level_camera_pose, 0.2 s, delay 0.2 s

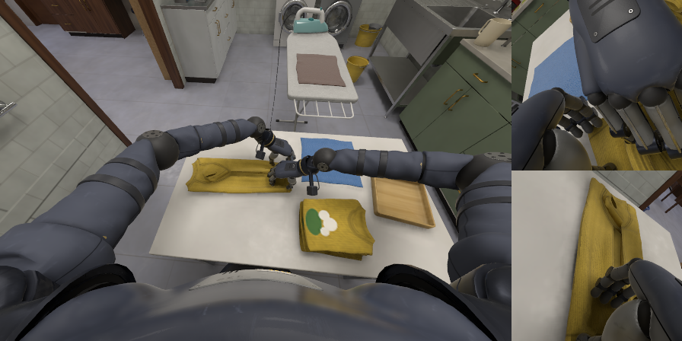R 101 606 322, -2 100 1, -95 -2 30, 46, tips 15 16 125, 21 78 125, 4 77 125, -12 78 122, -28 80 109. L 107 605 424, 3 100 -1, -100 3 2, 46, tips 15 -16 124, 21 -77 125, 4 -78 125, -13 -78 122, -28 -80 110. Base. Head 0 57. Camera 631, 0 84 54, 100 0 0
R525652331498600501405498530046t500500500i500500500m500500500r500500500l500500500 L527651356503600499400503502046t500500500i500500500m500500500r500500500l500500500 B500500500 E500500

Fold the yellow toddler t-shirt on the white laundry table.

R525654331498600501405497530046i500501500m500501500r500501500 L527654356503600500400503502046m500499500 E499500
